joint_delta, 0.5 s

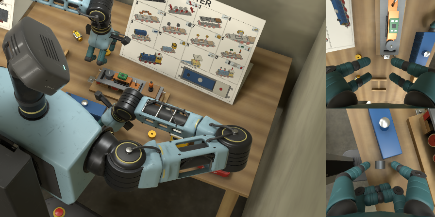R joints 78 46 -104 139 62 -59 103, 288 -28 36, 5 39 -92, 99 -11 1, 43, tips 19 -30 131, 19 30 131, -19 -19 81, -19 12 106. L joints 104 33 -107 103 -81 78 -102, 452 98 112, 0 0 -100, -98 -18 0, 35, tips 18 26 110, 19 -26 110, -19 -26 110, -19 26 110. Torso joints 676. Base. Camera -388 -540 1459, 48 24 -84, 52 -85 6

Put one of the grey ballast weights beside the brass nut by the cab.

R435569461486411644453499t500501499i500500500m500498504r500510487 L499499500499500500500500t501501500i500500500m500500500r500500500 B500500500
